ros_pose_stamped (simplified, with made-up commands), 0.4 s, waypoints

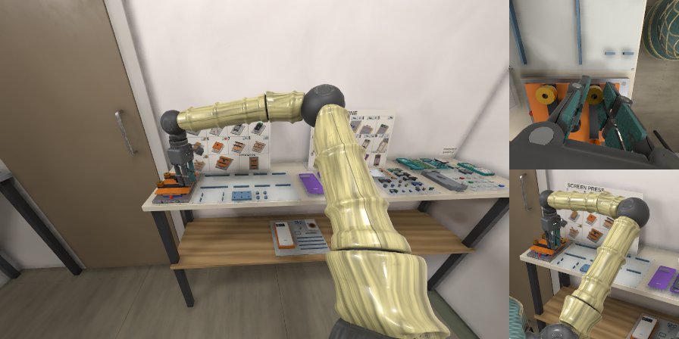R 772 -161 63, 0 0 -100, -67 74 0, 23. Base. Head -35 28. Camera 125 -53 433, 72 -50 -48, -57 -82 0
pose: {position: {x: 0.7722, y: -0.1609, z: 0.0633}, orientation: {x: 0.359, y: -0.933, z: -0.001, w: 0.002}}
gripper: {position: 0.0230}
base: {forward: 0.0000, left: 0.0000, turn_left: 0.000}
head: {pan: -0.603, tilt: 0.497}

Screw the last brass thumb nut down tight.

pose: {position: {x: 0.7721, y: -0.1601, z: 0.0630}, orientation: {x: -0.047, y: -0.999, z: -0.002, w: 0.001}}
gripper: {position: 0.0171}
base: {forward: 0.0000, left: 0.0001, turn_left: 0.000}
